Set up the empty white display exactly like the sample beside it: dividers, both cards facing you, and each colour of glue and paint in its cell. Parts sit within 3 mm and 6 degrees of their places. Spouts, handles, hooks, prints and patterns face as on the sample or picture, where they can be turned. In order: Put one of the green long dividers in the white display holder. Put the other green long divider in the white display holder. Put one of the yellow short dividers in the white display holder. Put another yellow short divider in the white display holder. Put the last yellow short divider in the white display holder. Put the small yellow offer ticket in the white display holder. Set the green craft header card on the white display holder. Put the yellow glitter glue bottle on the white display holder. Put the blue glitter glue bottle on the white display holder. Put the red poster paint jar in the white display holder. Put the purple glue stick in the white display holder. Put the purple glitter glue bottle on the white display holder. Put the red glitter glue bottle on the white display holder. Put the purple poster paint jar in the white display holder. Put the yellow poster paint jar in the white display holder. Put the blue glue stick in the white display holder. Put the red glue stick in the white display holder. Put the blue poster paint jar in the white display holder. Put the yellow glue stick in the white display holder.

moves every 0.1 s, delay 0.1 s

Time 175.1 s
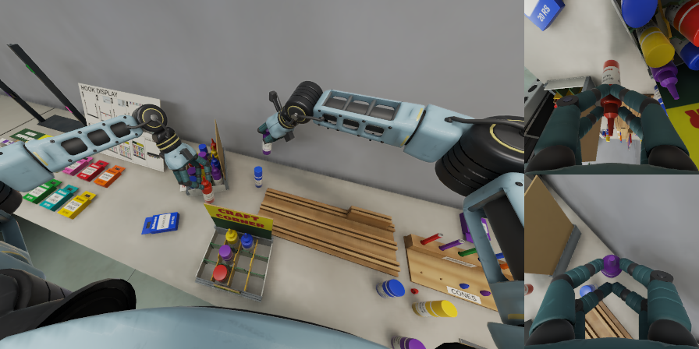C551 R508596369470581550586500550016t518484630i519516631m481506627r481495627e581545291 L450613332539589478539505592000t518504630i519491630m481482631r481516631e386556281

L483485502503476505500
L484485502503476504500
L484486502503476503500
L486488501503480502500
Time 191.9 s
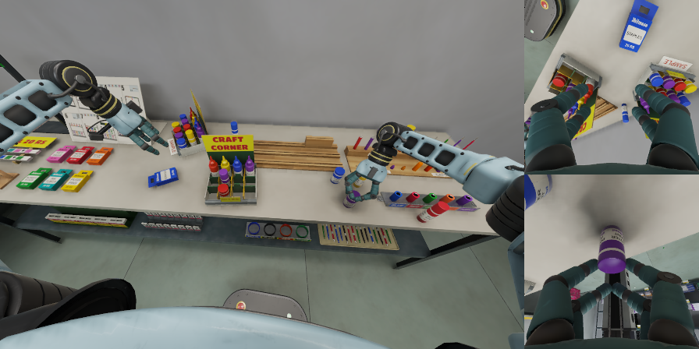C551 R580630329472588461581500442031t518477630i519524631m481507626r481493626e605559278 L415592356526594523435500576062t518539631i519461631m481461631r481538631e380552271

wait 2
R501499499
R501498499
R501494499
R500490498
R500486498
R500485498 L500499498
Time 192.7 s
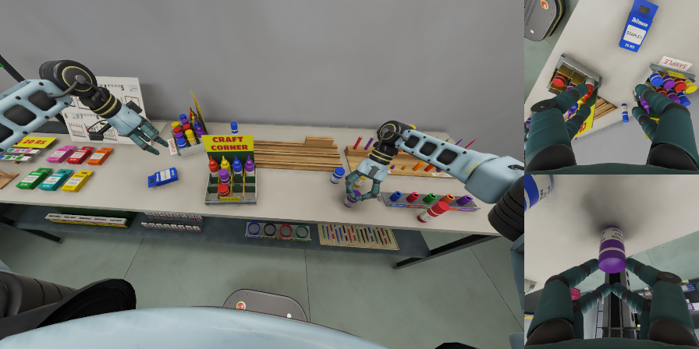C551 R580628329472587461581500442031t518478630i519525631m481507626r481493626e605559277 L415592356526594522435500576062t518539631i519461631m481461631r481538631e380552270

R501488499
R500492499
R500496499
hold
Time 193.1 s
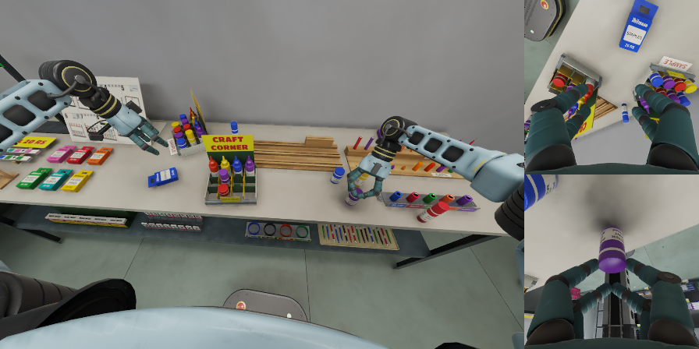C551 R580625329472588461581500442031t518478630i519525631m481507626r481493626e606557277 L415592356526594523435500576062t518539631i519461631m481461631r481538631e380552270

hold
hold
R496493499500501500500
R490487500500503499500
R476482501501509497500
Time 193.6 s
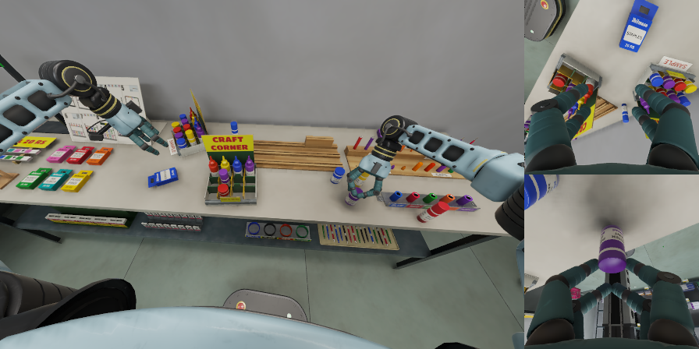C551 R580624329471587461581500442031t518478630i519525631m481507626r481493626e606557277 L415592356526594523435500576062t518539631i519461631m481461631r481538631e380552270

R464481502502516494500
R453483503503522493500
R448486504504525493500e500487501
R446489504504526494500e496488503
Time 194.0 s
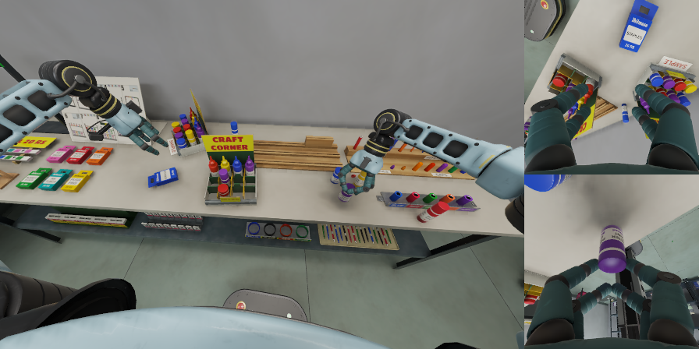C551 R569619330471590467571497430031t518478630i519525631m481507626r481493626e606554276 L415592356526594522435500576062t518539631i519461631m481461631r481538631e380552270

R446490504504527494500
R446491504504527495500
R445491503503527496500
R445491503503527497500
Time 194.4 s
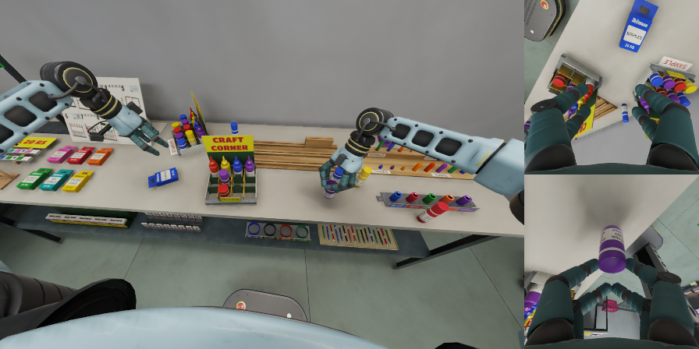C551 R553617332470593479549496413031t518478630i519525631m481507626r481493626e606551277 L415593356526594522435500576062t518539631i519461631m481461631r481538631e380552270

R445491503503528498500
R445491504503528499500
R445491504504528499500
R445491504503528500500e478487514
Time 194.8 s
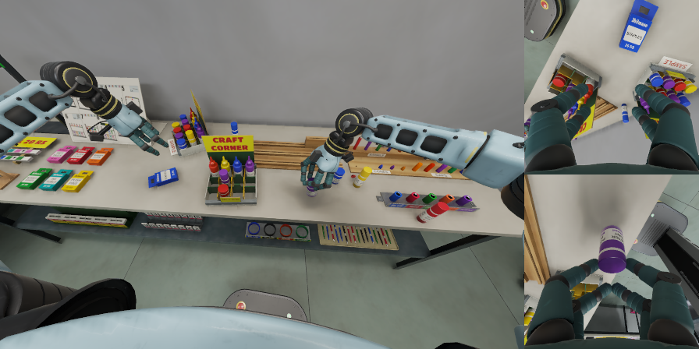C551 R536615334469594491522498403031t518478630i519525631m481507626r481493626e602548280 L415593356526594522435500576062t518539631i519461631m481461631r481538631e380552270

R445491504503528501500e475486515
R446491504503528502500
R446492503503528503500
R446492503503527504500
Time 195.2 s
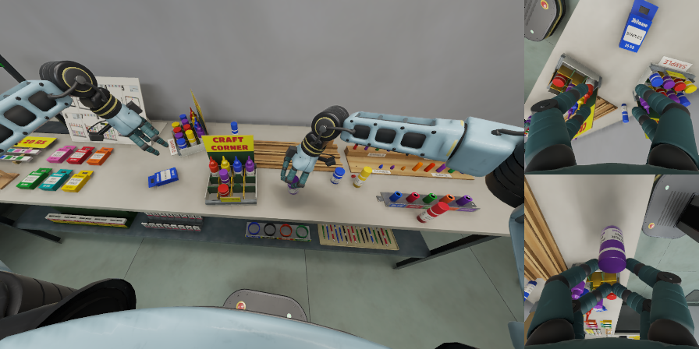C551 R519612336468595503493501400031t518478630i519525631m481507626r481493626e595544285 L415592356526594523435500576062t518539631i519461631m481461631r481538631e380552270

R446491503503527504500
R446491504503527505500
R445491504503527506500
R445491504503527507500
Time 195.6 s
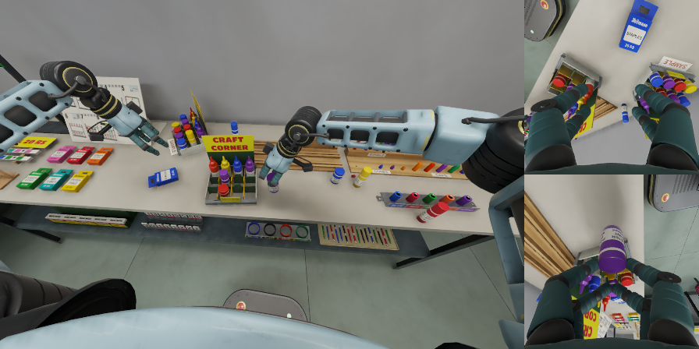C551 R503610338467593515466503406031t518478630i519525631m481507626r481493626e585540289 L415593356526594522435500576062t518539631i519461631m481461631r481538631e380552270

R445492504503527508500
R446493504503527508500
R448496503503525509500
R455500503503520507500e457496504
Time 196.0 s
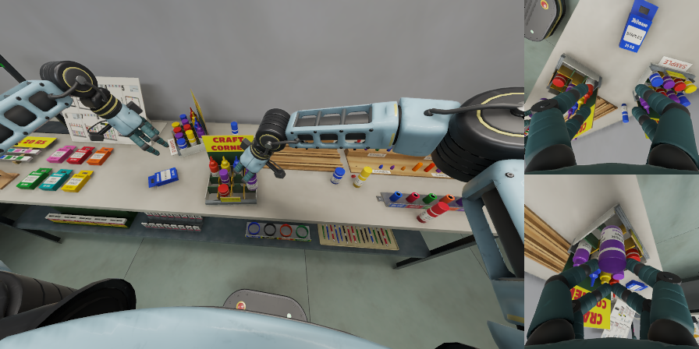C551 R486608339466590527441502419031t518478630i519525631m481507626r481493626e573536292 L415593356526594523435500576062t518539631i519461631m481461631r481538631e380552270

R465504502502514506500e464500503
R478506501
R490507500
R497505500
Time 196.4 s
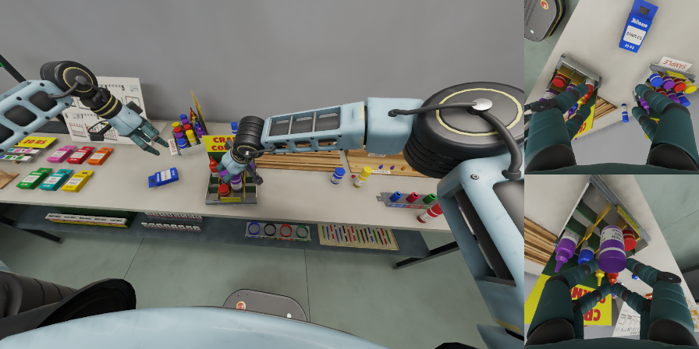C551 R475609340466588534429500429031t518478630i519525631m481507626r481493626e562536293 L416593356526594523435500576062t518539631i519461631m481461631r481538631e380552270

hold
hold
hold
hold
R501505500
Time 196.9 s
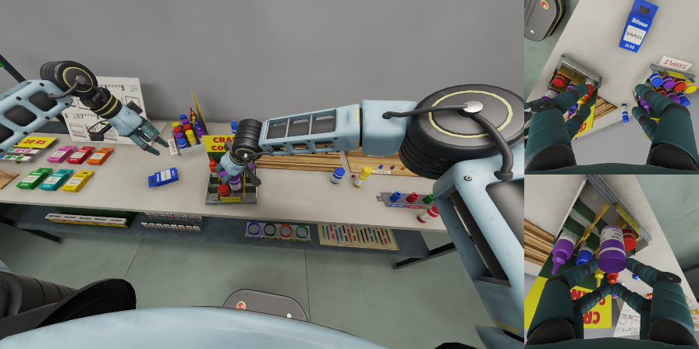C551 R475610341466587534429500430031t518478630i519525631m481507626r481493626e560536293 L416592356526594523435500576062t518539631i519461631m481461631r481538631e380552270

R502512501500499499500
R502524501
R502534500
R501541499
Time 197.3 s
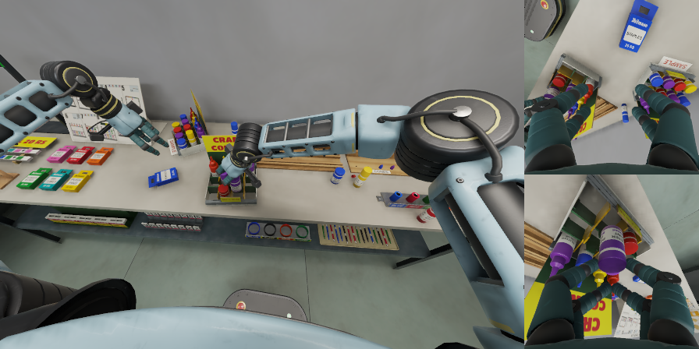C551 R475615341466588534430500429031t518478630i519525631m481507626r481493626e560538293 L416592356526594523435500576062t518539631i519461631m481461631r481538631e380552270

R501541499i499479493
R501534499
R501525498
R501516498
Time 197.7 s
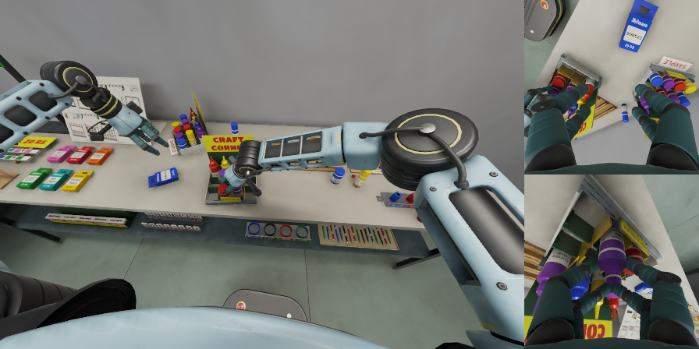C551 R475626341466588534430500429031t518478630i519525631m481507626r481493626e557545294 L416593356526594523435500576062t518539631i519461631m481461631r481538631e380552270

R501509498
hold
hold
hold
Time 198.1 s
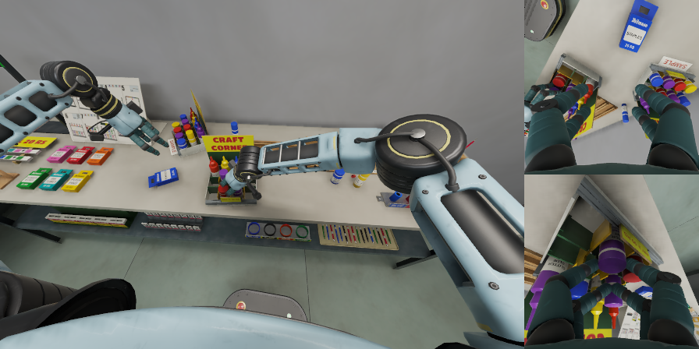C551 R475629341466588534430500429031t518478630i519525631m481507626r481493626e556547295 L416592356526594523435500576062t518539631i519461631m481461631r481538631e380552270

Rt500509498i499484496r500501500
Rt500503499i500494499m500499500
R501500499t500499500i500501500m500501500r500499500
Rt500497500i500503500m500503500r500497500
Rt500495500i500505500m500505500r500495500
Rt500489501i500511500m500519504r500481504
Rt500492500i500508500m500520504r500480504
Rt500496500i500503500m500518504r500482504
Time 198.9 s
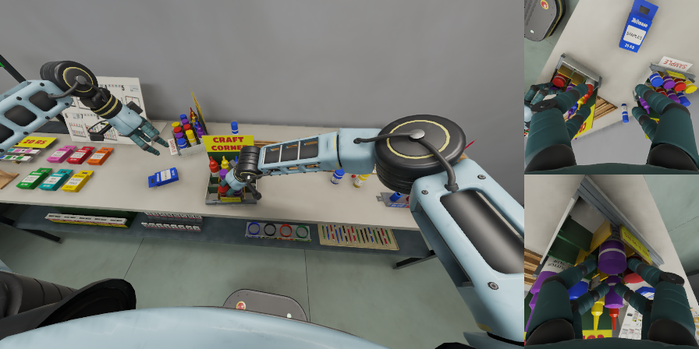C551 R475630341466588534430500429043t518471631i519530631m481514627r481486627e556547294 L416593356526594522435500576062t518539631i519461631m481461631r481538631e380552270

Rm500511502r500489502
hold
R501496499
R501489499m500502500r500498500
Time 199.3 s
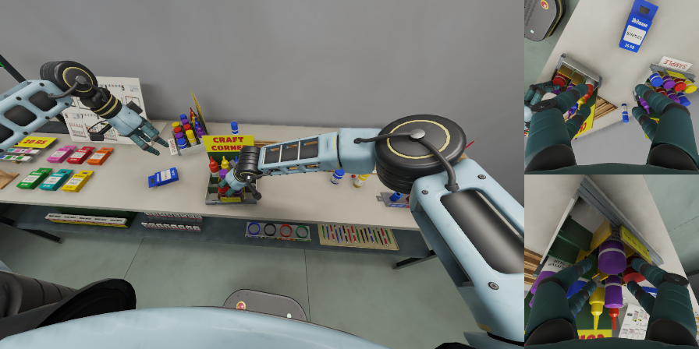C551 R475630341466588534430500429051t518467631i519534631m481531631r481469631e556547294 L416592356526594523435500576062t518539631i519461631m481461631r481538631e380552270

R503476501501502501500
R506461504503504502500
R514451512504508503500
R524449522506510504500e520471495
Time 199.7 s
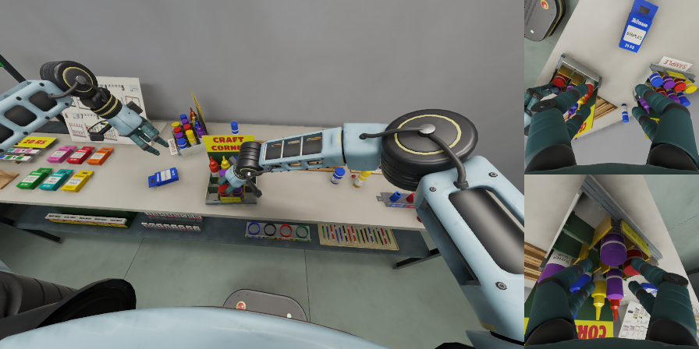C551 R475624342466587535429500430051t518467631i519534631m481533631r481467631e558544294 L416593356526594522435500576062t518539631i519461631m481461631r481538631e380552270

R533455531506511505500
R539463537506511505500
R537475534505510505500
R530488527504508504500
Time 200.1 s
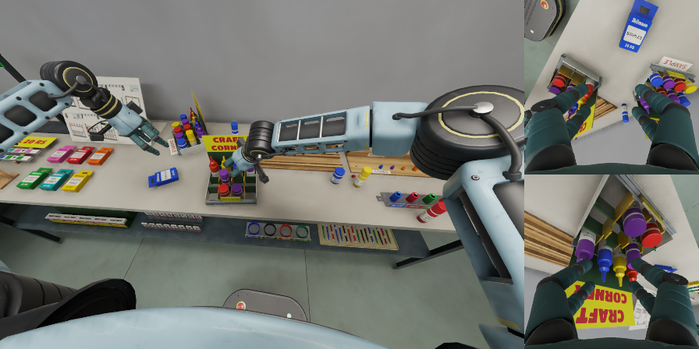C551 R483610350466583543422501438051t518467631i519534631m481533631r481467631e565536293 L416592356526594523435500576062t518539631i519461631m481461631r481538631e380552270

R520498517503505502500
R511503509
R505504503
hold
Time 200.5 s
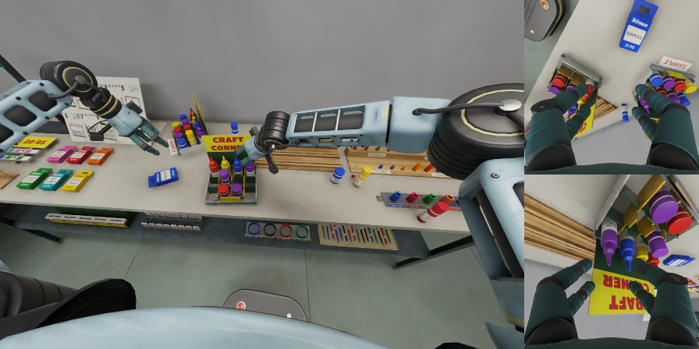C551 R490608357467581549418500443051t518467631i519534631m481533631r481467631e570536292 L415592356526594523435500576062t518539631i519461631m481461631r481538631e380552270

hold
hold
R501500499
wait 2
R501505499t501511500i500489500m500490500r500510500
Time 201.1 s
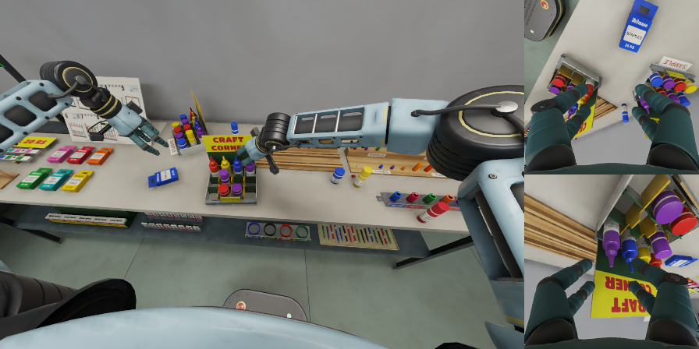C551 R491608358467581549417501444051t518467631i519534631m481533631r481467631e570536292 L415592356526594523435500576062t518539631i519461631m481461631r481538631e380552270

R501511499t501504500i500494500m500494500r500506500
R501521499500501500500t500503500m500496500r500504500
R501528499t500504500i500495500m500495500r500505500
R501534499t500505499i500493499m500494499r500507499e491517504
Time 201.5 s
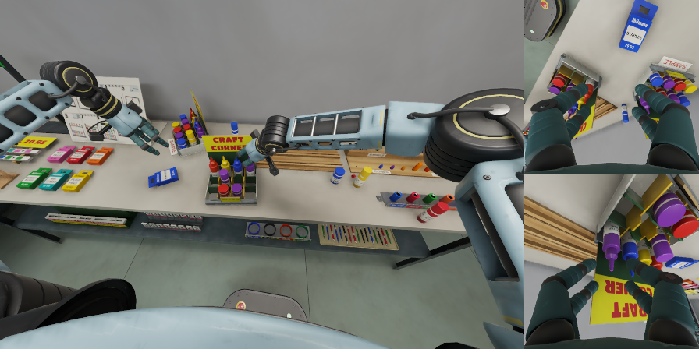C551 R491611358467581549417501444039t519472631i519527631m481527631r481473631e569538293 L415592356526594523435500576062t518539631i519461631m481461631r481538631e380552270

R501535498t500504500i500496500m500496500r500504500
R501529498t500504500i500494499m500494499r500506499
R501520498t500508498i500488496m500488496r500512496
Rt500500501i500501500m500501500r500499500
